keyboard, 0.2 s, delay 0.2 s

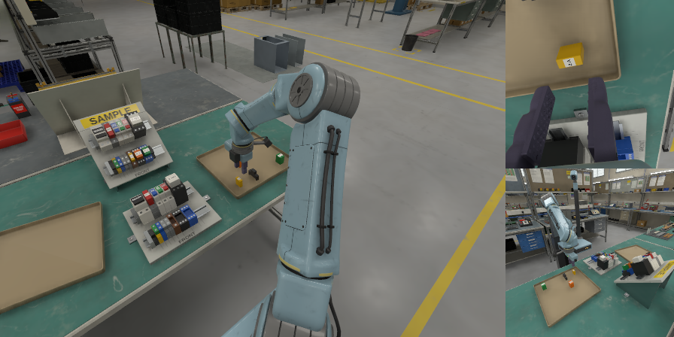R -32 558 633, 0 100 1, 64 1 -77, 31. Base. Camera 654, 0 66 75, 100 0 0

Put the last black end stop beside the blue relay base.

> d13 f13 w15
